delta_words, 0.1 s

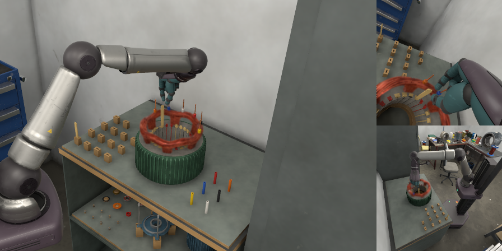R -28 697 1258, -6 100 6, -54 -8 84, 1, tips 15 35 124, 16 60 126, 7 43 68, -10 41 60, -22 39 56. Base. Camera 951, 4 54 84, 100 -7 0

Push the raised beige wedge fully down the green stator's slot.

R up 2 near 1 ccw 1 open 1t500500500i500500500m500500502r500500503l500500502
